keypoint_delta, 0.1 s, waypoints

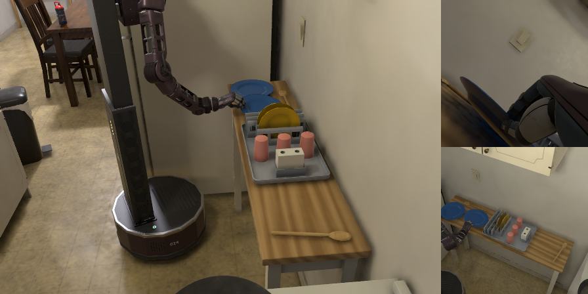R 66 822 1619, 82 57 11, 56 -82 6, 0, tips 13 30 103, 16 42 104, 3 41 105, -10 40 102, -23 41 92. Base. Camera 871, -2 54 84, 100 4 0

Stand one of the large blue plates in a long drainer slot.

R481457498520470508516467502t501524488i500486492m500492495r500496498l500501500 B500501500
